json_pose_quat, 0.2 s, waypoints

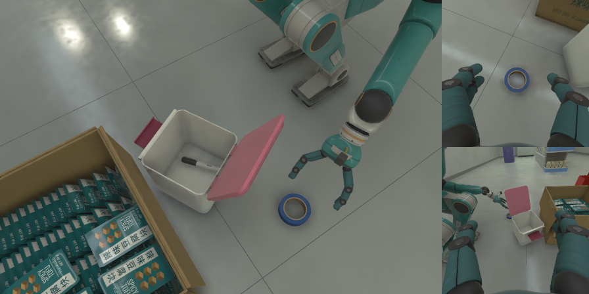R 518 -171 504, -10 95 -31, 99 11 -1, 126, tips 0 -75 146, 12 74 147, -12 74 147. L 347 405 165, 64 23 -74, 36 -93 2, 110, tips 0 64 146, 12 -63 147, -12 -63 147. Camera 684 500 912, -24 -38 -89, -84 55 -1
{"right": {"position": [0.518, -0.171, 0.504], "rotation": [0.440, -0.543, -0.600, -0.390], "gripper": 0.126, "thumb": [0.000, -0.075, 0.146], "index": [0.012, 0.074, 0.147], "middle": [-0.012, 0.074, 0.147]}, "left": {"position": [0.347, 0.405, 0.165], "rotation": [0.056, -0.916, -0.172, -0.357], "gripper": 0.110, "thumb": [0.000, 0.064, 0.146], "index": [0.012, -0.063, 0.147], "middle": [-0.012, -0.063, 0.147]}}

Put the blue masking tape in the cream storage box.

{"left": {"position": [0.348, 0.397, 0.115], "rotation": [0.064, -0.918, -0.179, -0.349]}}
